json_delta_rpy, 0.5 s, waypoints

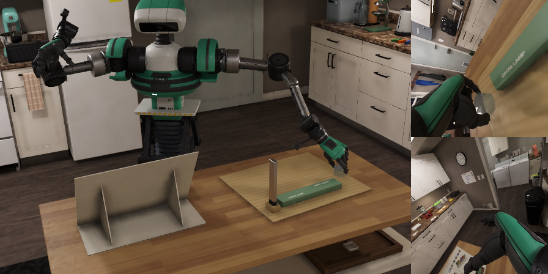R 558 -232 541, 68 51 -53, 59 -80 -2, 96, tips 15 -12 123, 21 106 124, 4 106 125, -13 107 122, -28 104 102. L 330 785 58, -27 37 -89, -78 -63 -2, 32, tips 15 -13 124, 15 -75 125, 6 -45 63, -10 -41 56, -22 -41 52. Base. Camera 2175 525 983, -91 -14 -39, -13 99 -4

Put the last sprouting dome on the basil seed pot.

{"right": {"position": {"x": -0.2, "y": -0.5, "z": -0.1}, "index": {"index_x": 0.0, "index_y": -0.1, "index_z": 0.0}, "ring": {"ring_x": 0.0, "ring_y": -0.1, "ring_z": 0.0}}, "left": {"position": {"x": 25.9, "y": -81.7, "z": 35.6}, "rotation": {"roll": 0.2, "pitch": 0.2, "yaw": -16.6}, "grip": 0.18, "thumb": {"thumb_x": 1.1, "thumb_y": -13.0, "thumb_z": -1.2}, "index": {"index_x": 1.2, "index_y": 11.8, "index_z": -1.9}, "middle": {"middle_x": 0.0, "middle_y": 0.0, "middle_z": -1.0}, "ring": {"ring_x": 0.0, "ring_y": -2.0, "ring_z": -1.0}, "little": {"little_x": 0.3, "little_y": 0.0, "little_z": -0.1}}}
